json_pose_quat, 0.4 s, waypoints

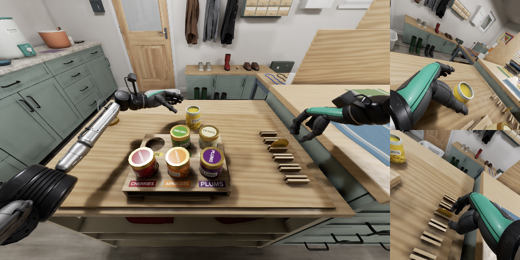R 497 -353 129, 0 16 -99, 100 0 0, 22, tips 15 28 124, 24 65 125, 6 65 125, -10 40 66, -21 39 60. L 695 77 135, -14 -93 -35, -99 15 0, 96, tips 15 13 123, 21 -106 124, 4 -107 125, -13 -107 122, -28 -104 102. Base. Head 0 30. Camera 178 0 435, 75 0 -66, 0 -100 0
{"right": {"position": [0.497, -0.353, 0.129], "rotation": [0.057, -0.705, -0.704, -0.060], "gripper": 0.022, "thumb": [0.015, 0.028, 0.124], "index": [0.024, 0.065, 0.125], "middle": [0.006, 0.065, 0.125], "ring": [-0.010, 0.040, 0.066], "little": [-0.021, 0.039, 0.060]}, "left": {"position": [0.695, 0.077, 0.135], "rotation": [0.432, 0.534, -0.624, 0.373], "gripper": 0.096, "thumb": [0.015, 0.013, 0.123], "index": [0.021, -0.106, 0.124], "middle": [0.004, -0.107, 0.125], "ring": [-0.013, -0.107, 0.122], "little": [-0.028, -0.104, 0.102]}, "base": [0.000, 0.000, 0.000], "head": [0.001, 0.524]}

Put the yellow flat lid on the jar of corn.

{"right": {"position": [0.526, -0.345, 0.096], "rotation": [0.055, -0.706, -0.704, -0.058], "gripper": 0.023, "ring": [-0.010, 0.040, 0.067], "little": [-0.021, 0.039, 0.059]}, "left": {"position": [0.689, 0.038, 0.090], "thumb": [0.014, 0.012, 0.123], "index": [0.021, -0.107, 0.124], "ring": [-0.012, -0.107, 0.122], "little": [-0.028, -0.104, 0.103]}, "base": [0.000, 0.001, 0.000]}
